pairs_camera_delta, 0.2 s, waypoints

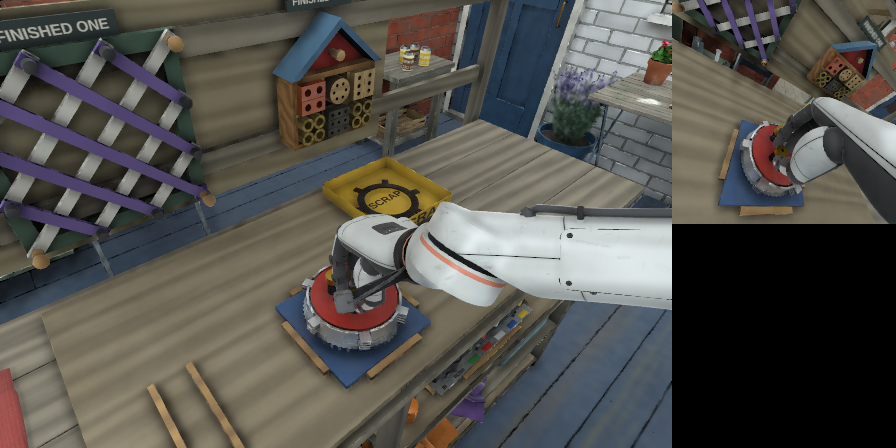R 31 111 646, -9 68 73, -36 -71 61, 13, tips 20 50 175, 35 85 178, 7 84 176, -14 60 80, -31 60 72. Base. Camera 614, 3 -78 -63

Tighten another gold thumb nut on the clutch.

position x=-1 y=-1 z=+0 rotation rx=+0.0 ry=+9.4 rz=+7.0 grip=-13 thumb thumb_x=+5 thumb_y=+31 thumb_z=-12 index index_x=-4 index_y=-18 index_z=-7 middle middle_x=+0 middle_y=-14 middle_z=-6 ring ring_x=+0 ring_y=+0 ring_z=+0 little little_x=+0 little_y=+0 little_z=+0 | base forward=+0 left=+0 turn_left=+0.0
